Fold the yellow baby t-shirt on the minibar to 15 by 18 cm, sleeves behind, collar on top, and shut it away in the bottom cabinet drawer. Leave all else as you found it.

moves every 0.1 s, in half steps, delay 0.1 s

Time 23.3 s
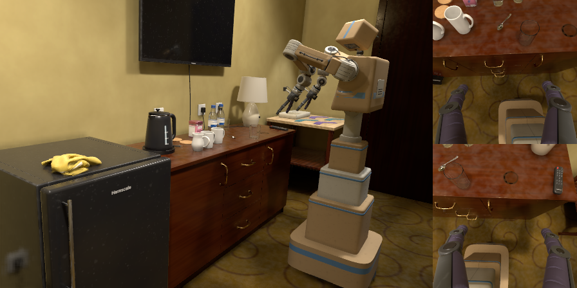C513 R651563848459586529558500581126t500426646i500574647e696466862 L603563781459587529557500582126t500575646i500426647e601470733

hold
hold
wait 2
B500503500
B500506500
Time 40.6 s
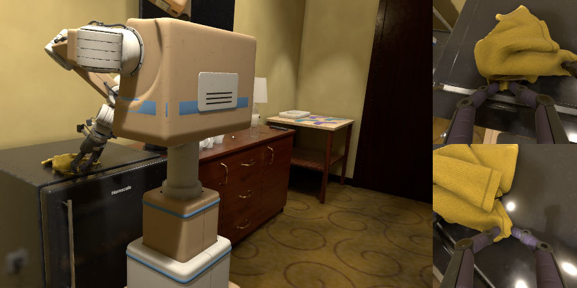C513 R382593564463593493483500599014t500485645i500516646e443494595 L380593529449584521539500592015t500515646i500483646e384494506

Rt500503501i500495500 Lt500495500i500505500
Rt500498501 Lt500495500i500505500
Rt500504499i500492497 Lt500495500i500505500
Rt500516493i500476488 Lt500495500i500505500
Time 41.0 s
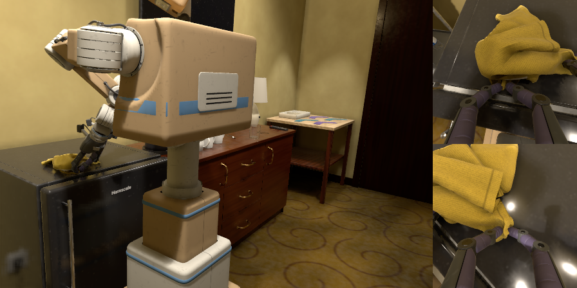C513 R382593564463593493483500599006t500488646i500511647e443494595 L380593529449584521539500592004t500509646i500489646e384494506

Rt500526486i500465477 Lt500495500i500505500
Rt500526484i500465475 L501504498t500499500i500503500
L501504498t500487494i500518492
Rt500525485 Lt500477486i500533480
L502502497t500469479i500542469
R500504500 Lt500470480i500542470
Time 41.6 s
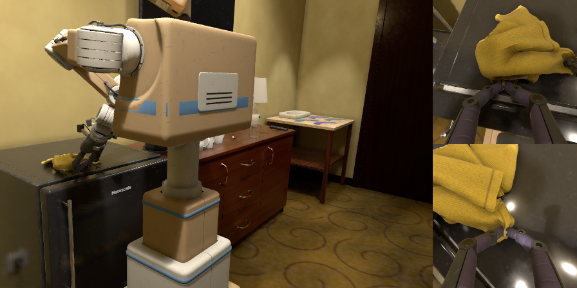C513 R382593564463593494483500599000t500492644i500507644e443494595 L380593529449584521539500592000t500506647i500490647e384494506

hold
R503502500 L501502498i500541471
hold
hold
R503504500
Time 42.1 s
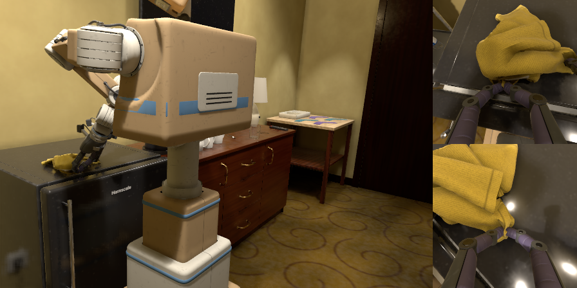C513 R382593564463593494483500599000t500492644i500507644e443494595 L380593529449584521539501592000t500505646i500490647e384494506

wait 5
Lt500472482
hold
hold
hold
hold
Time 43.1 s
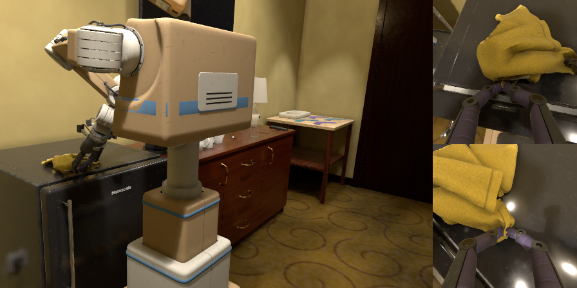C513 R382593564463593494483500599000t500492644i500507644e443494595 L380593529449584521539501592000t500504645i500490647e384494506

hold
hold
L501502498
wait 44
R506496502500504500500 L501496498500504497500
R509486507500508500500 L498488496500506497500
R511470512502512501500 L494478495500508497500
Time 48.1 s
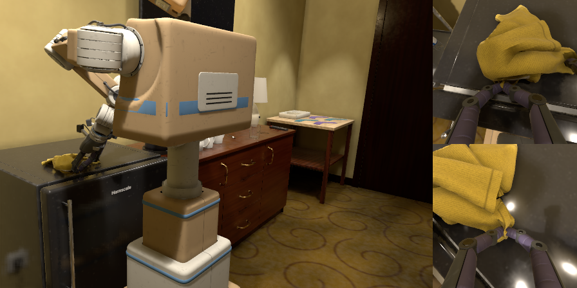C513 R382593565463593494484500599000t500492644i500507644e443494595 L380593529450584521540501592000t500503645i500490647e383493505

R514458514500514503500 L492468494498512496500t500478487i500535478
R517456514500514503500 L492464494499512494500t500484491i500528485
R516454518500516503500 L491462495499512494500t500488494i500522489
R516456518500516503500 L491462498498512496500
